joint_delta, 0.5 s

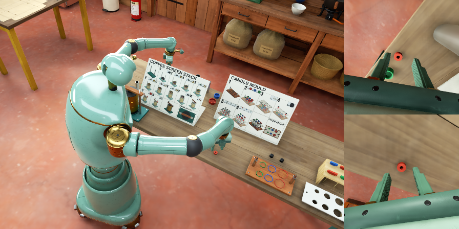R joints 104 22 -113 62 -102 87 -70, 626 -185 53, 0 0 -100, 99 -13 0, 46. L joints 93 62 -90 55 120 -98 4, 542 569 62, 0 1 -100, -32 -95 -1, 46. Torso joints 256. Base. Camera 65 -956 1290, 23 64 -74, 96 -26 7

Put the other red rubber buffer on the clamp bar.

R471492501482496476504500 L459512504499485548467500 B500500500
